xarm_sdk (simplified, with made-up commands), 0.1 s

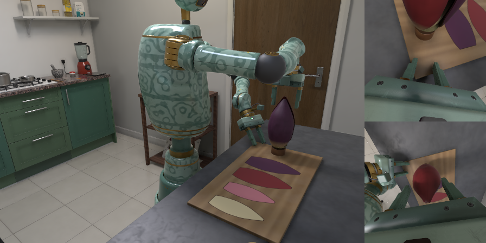R 447 -122 220, -4 -8 -100, 86 -50 0, 80. L 364 -70 27, 35 -55 -76, -85 -53 0, 40. Base. Camera 177 -1156 512, -14 93 -34, 99 13 -4
right.set_servo_cartesian([447.3, -121.5, 220.4, 179.9, 5.3, 59.8])
right.set_gripper_position(618)
left.set_servo_cartesian([364.3, -70.5, 26.8, 179.9, -40.4, -57.7])
left.set_gripper_position(309)
base.move(0.0, 0.0, 0.0)

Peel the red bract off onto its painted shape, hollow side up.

right.set_servo_cartesian([447.7, -121.6, 220.0, 179.9, 5.2, 59.8])
right.set_gripper_position(309)
left.set_servo_cartesian([364.1, -70.2, 22.9, 179.6, -40.0, -57.4])
left.set_gripper_position(308)
